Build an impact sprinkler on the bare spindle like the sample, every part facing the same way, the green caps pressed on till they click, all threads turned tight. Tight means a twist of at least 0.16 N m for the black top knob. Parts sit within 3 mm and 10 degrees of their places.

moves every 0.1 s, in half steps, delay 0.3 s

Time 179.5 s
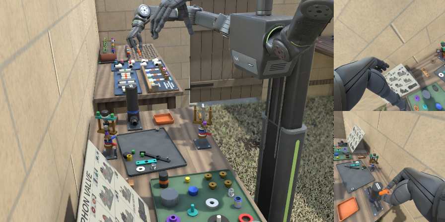C524 R463583620524594475427500432005t513525604i513548606m506537555r492535549l482534545e537550676 L504534447500600500596500529080t513510603i518411604m503410605r489410602l476412586e598515447

B496556499
B495561499
B495564500
B495566500
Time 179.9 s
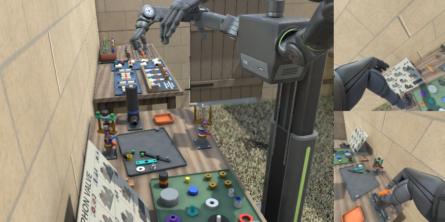C524 R471582599524594475427500432005t513525604i513548606m506537555r492535549l482534545e545550654 L512535426500600500596500529080t513510603i518411604m503410605r489410602l476412586e607515425

B495567500
B494567499
B494565499
B495561500
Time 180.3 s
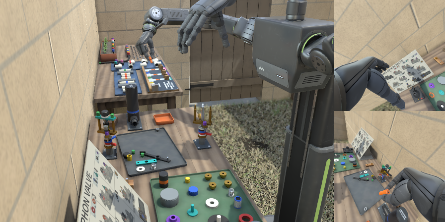C524 R481582574524594475427501432005t513525604i513548606m506537555r492535549l482534545e556550628 L521534401500600500596500529080t513510603i518411604m503410605r489410602l476412586e617515399

B496556500
B496550500
B496543500
B497535500
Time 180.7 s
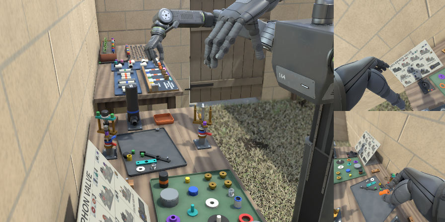C524 R490582551523594475426501432005t513525604i513548606m506537555r492535549l482534545e564550609 L531535378500600500596500529080t513510603i518411604m503410605r489410602l476412586e624515380

B498526499
B499517500
hold
hold
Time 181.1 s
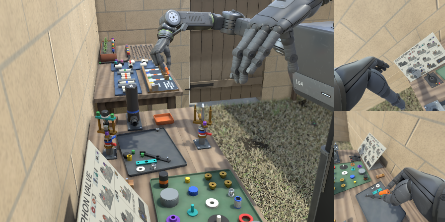C524 R498582532523594476426501432005t513525604i513548606m506537555r492535549l482534545e572550589 L538535358500600501596500529080t513510603i518411604m503410605r489410602l476412586e632515360

hold
hold
hold
hold
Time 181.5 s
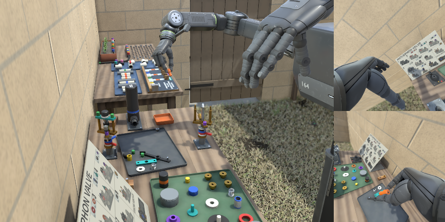C524 R499582529524594475426501432005t513525604i513548606m506537555r492535549l482534545e572550587 L539535356500600500596500529080t513510603i518411604m503410605r489410602l476412586e632515359

hold
hold
hold
hold
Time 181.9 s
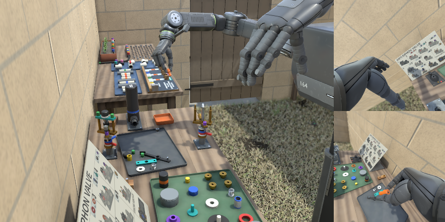C524 R499582530524594475426500432005t513525604i513548606m506537555r492535549l482534545e572550588 L539534357500600500596500529080t513510603i518411604m503410605r489410602l476412586e632515359

hold
hold
hold
R515516509494506497500
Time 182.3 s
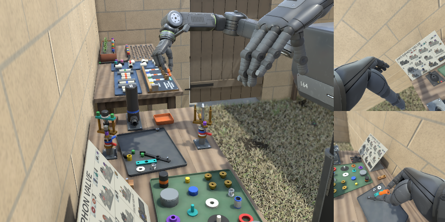C524 R498582530524594475426501432005t513525604i513548606m506537555r492535549l482534545e572550587 L539534357500600500596500529080t513510603i518411604m503410605r489410602l476412586e632515358

R527534521489512492500
R543560536482520487500
R555578546478528484500
R567598556471534479500
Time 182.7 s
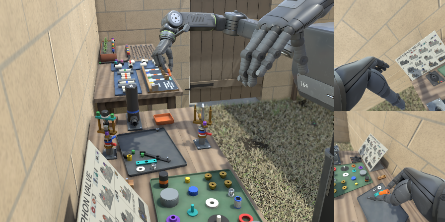C524 R499583530524594475426500433005t513525604i513548606m506537555r492535549l482534545e572550588 L539535356500600500596500529080t513510603i518411604m503410605r489410602l476412586e632515359

R577610562467538478500
R582618567463540479500e612560531
R584622567461542481500e614556524
R580616564462540483500e605554514
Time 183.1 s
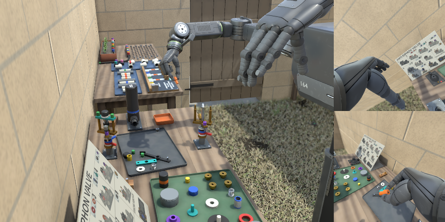C524 R506594536527588461418500443005t513525604i513548606m506537555r492535549l482534545e583558594 L539534357500600500596500529080t513510603i518411604m503410605r489410602l476412586e632515359

R575608558464536486500i501491497e592548506
R566594552469532489500t501508498i502490496e577546499
R558580542473528491500t501510497i502488495m500500499r500501499l500500499e568548493
R547564534479522494500t501512497r500501498
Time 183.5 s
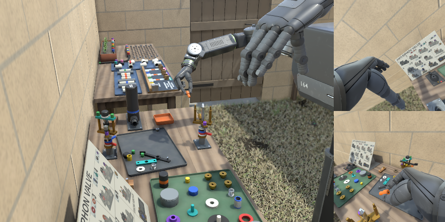C524 R521615547523572435406499466005t513525604i513548606m506537555r492535549l482534545e605569598 L539534357500600500596500529080t513510603i518411604m503410605r489410602l476412586e632515359

R538550527483518495500t500508498i501493498
R526532517t500507498i501494498
Ri501493498m500500501r500500501
Rl500500501
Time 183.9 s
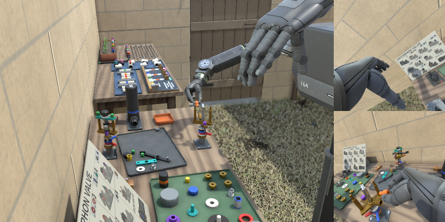C524 R529627554516561422402500480005t513524604i513547605m506538554r492536548l482534544e613575597 L539534357500600500596500529080t513510603i518411604m503410605r489410602l476412586e632515359

hold
hold
hold
hold
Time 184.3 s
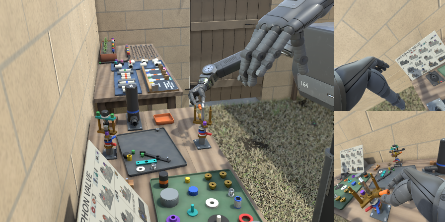C524 R531631556513557419401500484005t512525604i513548606m506538555r492536548l482534544e616578596 L539534357500600500596500529080t513510603i518411604m503410605r489410602l476412586e632515359

Re507518495
Re512532490
R496508497498498502500
R492516497497494504500e506586466
R490524490496494501500e503612450
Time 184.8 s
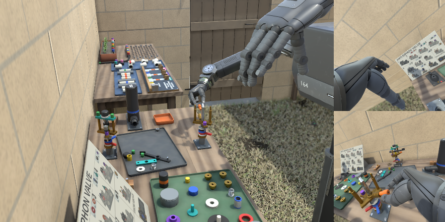C524 R531631556513557419401500484005t512525604i513548606m506538555r492536549l482534545e617579596 L539535357500600500596500529080t513510603i518411604m503410605r489410602l476412586e632515359

R490524486e501608449
R494518485498496498500e496570463
R498510486e497536479
R502504488e500520488
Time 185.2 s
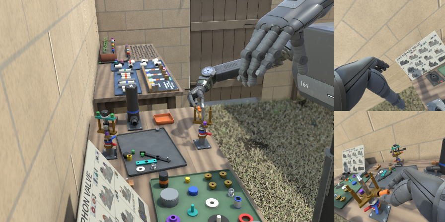C524 R530634555514556418402499482005t512525604i513548606m506538555r492536549l482534545e618590592 L539534357500600500596500529080t513510603i518411604m503410605r489410602l476412586e632515359

R504504489e504516489
R506504487e506516489
R505504485e506518487
R505504485e507520485
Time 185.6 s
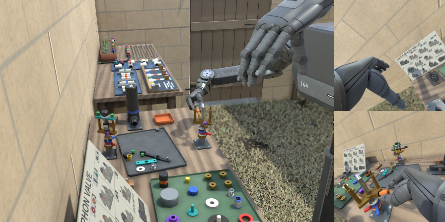C524 R530636553516556418402500481005t512525604i513548606m506538555r492536549l482534545e618599587 L539535357500600500596500529080t513510603i518411604m503410605r489410602l476412586e632515359

R505504485e507520485
R506502487500504500500e511518486
R507500493500508502500t502507499e518512489
R509500497500508502500
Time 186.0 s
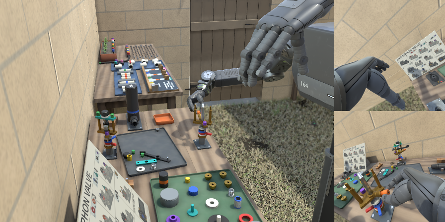C524 R530637550516556418402500481005t512525604i513548606m506538555r492536549l482534545e618602585 L539534357500600500596500529080t513510603i518411604m503410605r489410602l476412586e632515359

R506500501500506500500
hold
R502498500
hold
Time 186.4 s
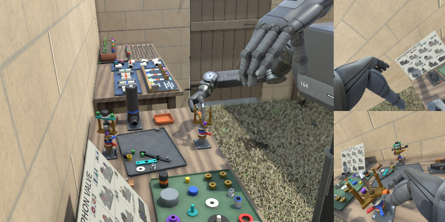C524 R531637549513556418401499484005t513525605i513548606m506538555r492536549l482534545e621604583 L539535357500600500596500529080t513510603i518411604m503410605r489410602l476412586e632515359

hold
Rt500505499i501495499
Rt500501500i500498500
Rt500499500i500501500
Rt500498500
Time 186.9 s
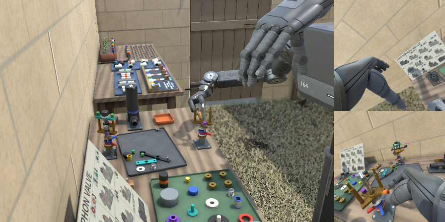C524 R531637549513556418401500485005t513525605i513548606m506538555r492536549l482534545e621604583 L539535357500600500596500529080t513510603i518411604m503410605r489410602l476412586e632515359

Rt500498500i500502500
Rt500498500i499503500
Rt500495499i499508499m500500501r500499501l500500501
Rt500496500i500508499m500498503r500498503l500500502
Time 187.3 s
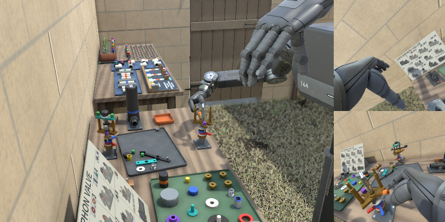C524 R531637549513556418401500485008t513523605i513549606m506538555r492536549l482534545e621604583 L539534357500600500596500529080t513510603i518411604m503410605r489410602l476412586e632515359

Rt500499500i500506499m500499504r500499502l500500502
Rt500502500m500500502r500500502l501498503
R502498500m500500502r500500502
R502494500m500500502l501499502
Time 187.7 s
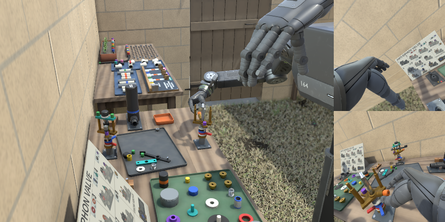C524 R531637549513556418401500485015t513519605i513556605m506536557r492534551l481534546e621604583 L539535357500600500596500529080t513510603i518411604m503410605r489410602l476412586e632515359

R502488500r500500502
R502480500m500500502l500500501
R502476498r500500502l500500501
Rm499500502
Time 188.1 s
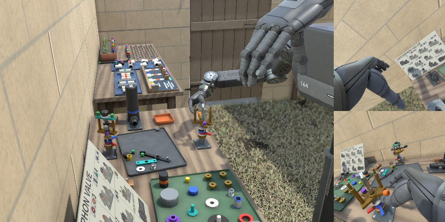C524 R531637549513556418401500485014t513521605i513558605m506536560r492534553l482533549e621604583 L539535357500600500596500529080t513510603i518411604m503410605r489410602l476412586e632515359

R502490498
hold
hold
R502496502
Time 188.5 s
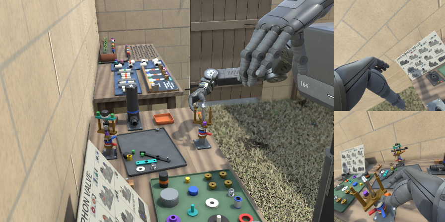C524 R531634549512556418401500485014t513521604i513558605m505536562r492534555l482533550e622603584 L539534357500600500596500529080t513510603i518411604m503410605r489410602l476412586e632515359

R498486514
R494474525
R489450531
R487428526
R486410520
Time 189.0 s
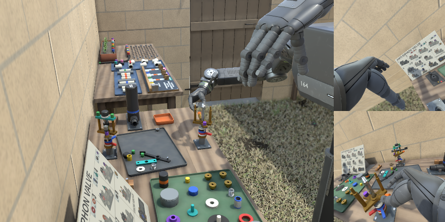C524 R531633549513556418401500485014t513521604i513558605m505536562r492534555l482533550e622603584 L539535357500600500596500529080t513510603i518411604m503410605r489410602l476412586e632515359

R487404514
R490410510e485472518
R491420507e485478514
R495446503
